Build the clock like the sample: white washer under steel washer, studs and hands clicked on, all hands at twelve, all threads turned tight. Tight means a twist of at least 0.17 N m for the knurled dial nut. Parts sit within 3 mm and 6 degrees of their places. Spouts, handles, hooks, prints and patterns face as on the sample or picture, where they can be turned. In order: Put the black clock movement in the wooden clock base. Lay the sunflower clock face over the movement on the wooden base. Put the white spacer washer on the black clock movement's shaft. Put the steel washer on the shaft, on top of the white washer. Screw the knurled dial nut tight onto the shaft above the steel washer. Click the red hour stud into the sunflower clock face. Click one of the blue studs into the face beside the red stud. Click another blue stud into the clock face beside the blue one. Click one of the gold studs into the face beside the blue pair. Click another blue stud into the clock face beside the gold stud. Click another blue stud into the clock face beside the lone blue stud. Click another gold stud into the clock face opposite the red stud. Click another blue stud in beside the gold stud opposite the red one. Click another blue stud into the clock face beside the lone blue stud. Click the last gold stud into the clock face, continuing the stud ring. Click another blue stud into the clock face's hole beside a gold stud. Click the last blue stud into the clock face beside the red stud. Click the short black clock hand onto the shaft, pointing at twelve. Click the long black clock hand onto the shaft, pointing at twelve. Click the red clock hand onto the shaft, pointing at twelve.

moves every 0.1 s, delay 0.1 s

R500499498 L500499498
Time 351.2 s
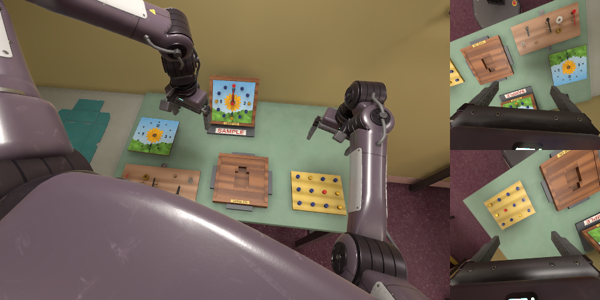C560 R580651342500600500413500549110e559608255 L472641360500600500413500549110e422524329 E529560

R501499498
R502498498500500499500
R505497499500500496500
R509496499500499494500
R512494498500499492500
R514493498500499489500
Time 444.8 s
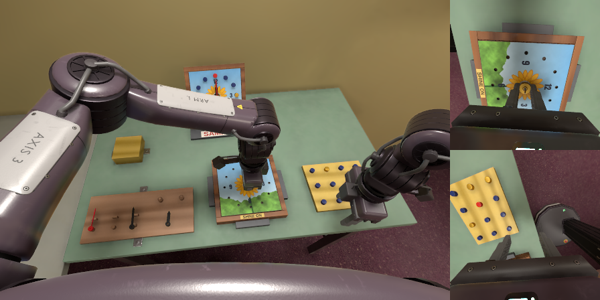C556 R574640298500600500487500401060e627549253 L516657324500600501515499599022e451553312 E500556

Re500502500 L500499499500553500500
L500500499500553500500
L499499499501553500500e511482497
L499499500501553500500e510486497
L499499500500553500500e507495498
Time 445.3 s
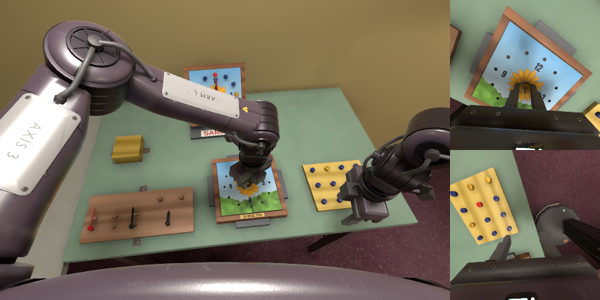C556 R574639298500600500487500401060e627549253 L516656324500600501592500539022e456543311 E500556

L499499499500553500500e504499499
L499499499501554500500e501502500
L499499499501554500500e501502500
L500499499500553500500e501501500
L500499499500553500500e501501500
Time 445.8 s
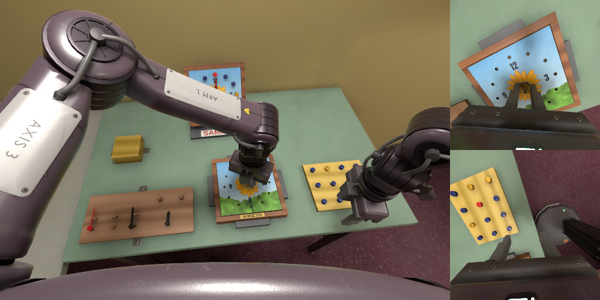C556 R574639298500600500487500401060e627549253 L516656324500600501581500441022e456542311 E500556

L500499499500553500500e501501500
L499499499500554500500e501502500
L499499499500554500500e501502500
L500499499500553500500e501501500
L500499499500553500500e500499500
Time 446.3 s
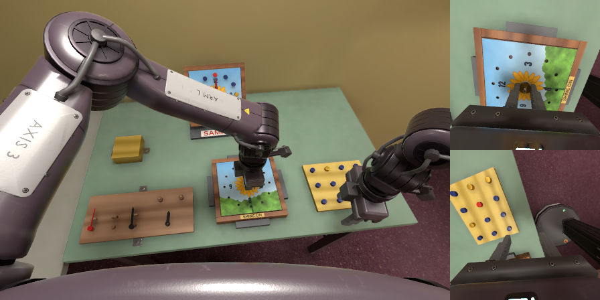C556 R574639298500600500487500401060e627549253 L516657324500600501492501400022e456543311 E500556

L500500499500554500500e501502500
L500499499500554500500
L499499499500549500500
L499499499500531500500e505495498
hold
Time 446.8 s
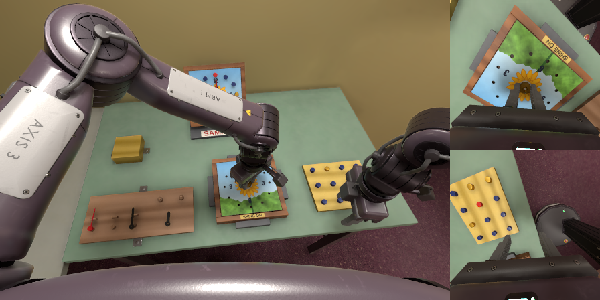C556 R574639298500600500487500401060e627549253 L516657324500600501417500444022e459540310 E500556

hold
hold
L499500499500500499510
hold
hold
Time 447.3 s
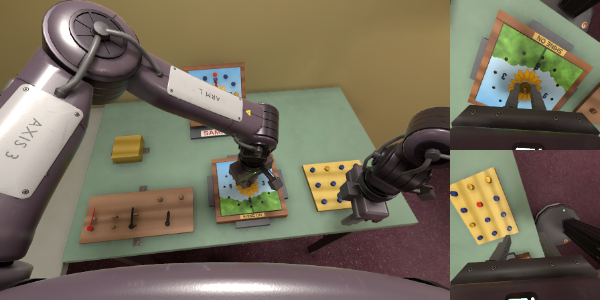C556 R574639298500600500487500401060e627549253 L516656324500600501412500452022e458540310 E500556

hold
hold
hold
hold
hold
L499499499500477500500
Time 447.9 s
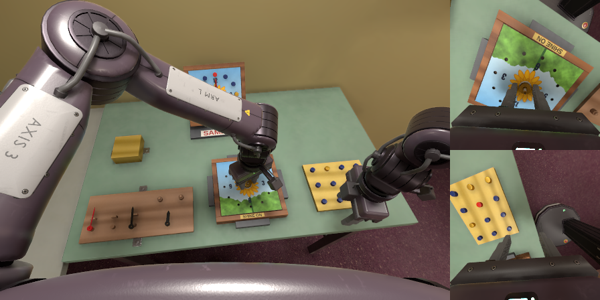C556 R574639298500600500487500401060e627549253 L516656324500600501412501452032e458540310 E500556

L499499499500454500500
L499499500500447500500
L499499499500447500500
L499499499500447500500
L499500499500447500500
